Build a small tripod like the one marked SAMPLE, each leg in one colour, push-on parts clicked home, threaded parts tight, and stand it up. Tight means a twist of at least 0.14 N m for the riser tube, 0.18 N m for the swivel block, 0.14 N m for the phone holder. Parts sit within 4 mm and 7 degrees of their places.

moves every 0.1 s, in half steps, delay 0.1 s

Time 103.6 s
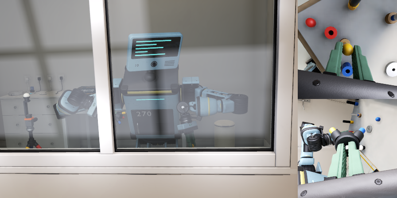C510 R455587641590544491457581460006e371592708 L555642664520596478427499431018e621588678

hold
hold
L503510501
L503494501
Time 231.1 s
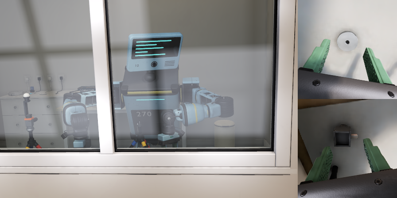C510 R414641614500600500501500600054e390577687 L523651649500600500420500441058e597588663

L502536499
L502538499
L499526498
L498514501
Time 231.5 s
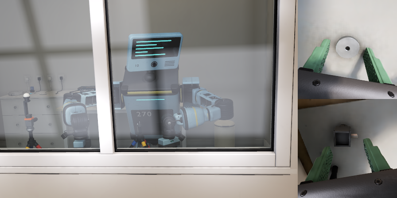C510 R414641614500600500501500600054e390577687 L523657649500600500420500441058e597591663

L500504500
hold
L500502500500500500460
L500502500500500500460
L500502500500500500460
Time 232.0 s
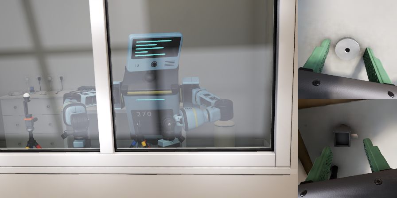C510 R414641615500600500501500600054e390577687 L523658649500600500420501441052e597592663

L499500498498500501460
L499500498498500501490
L500502500500500500490
L500496500500500500490
L493470499
